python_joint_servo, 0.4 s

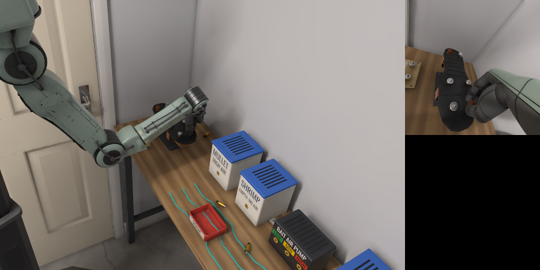R joints 21 22 92 28 -89 -46, 656 -107 118, 0 0 -100, 86 52 0, 7, tips 19 42 148, 31 65 149, 8 70 149, -14 52 67. Torso joints 749. Base. Camera -297 -787 1014, 66 43 -62, 60 -79 9
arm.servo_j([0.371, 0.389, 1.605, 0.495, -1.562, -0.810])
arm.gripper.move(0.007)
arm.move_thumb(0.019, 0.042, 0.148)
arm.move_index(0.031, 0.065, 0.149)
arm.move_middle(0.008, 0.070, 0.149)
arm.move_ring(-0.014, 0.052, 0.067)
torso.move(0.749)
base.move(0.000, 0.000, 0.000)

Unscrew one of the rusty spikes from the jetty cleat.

arm.servo_j([0.396, 0.598, 1.254, 0.663, -1.800, -1.399])
arm.gripper.move(0.000)
arm.move_thumb(0.016, 0.065, 0.139)
arm.move_index(0.029, 0.060, 0.147)
arm.move_middle(0.007, 0.059, 0.144)
